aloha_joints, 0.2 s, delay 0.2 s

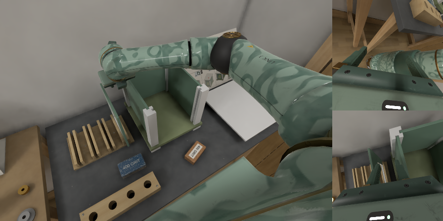R joints 79 24 -91 84 67 -82 -86, 610 -118 1089, 59 -4 -81, -3 -100 3, 40. L joints -45 36 -1 77 -57 49 -119, 110 351 786, 54 -57 -62, -41 -82 40, 110. Torso joints 483. Base. Head -30 51. Camera 93 -38 1515, 55 -31 -78, -50 -87 0
[-0.782, 0.621, -0.026, 1.349, -0.989, 0.856, -2.075, 1.00, 1.381, 0.426, -1.582, 1.470, 1.177, -1.434, -1.503, 0.36, 0.483, 0.000, 0.000, 0.000, -0.522, 0.889]

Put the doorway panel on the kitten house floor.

[-0.780, 0.620, -0.026, 1.347, -0.989, 0.857, -2.077, 1.00, 1.350, 0.311, -1.545, 1.419, 1.166, -1.457, -1.490, 0.36, 0.483, 0.000, 0.000, 0.000, -0.521, 0.889]
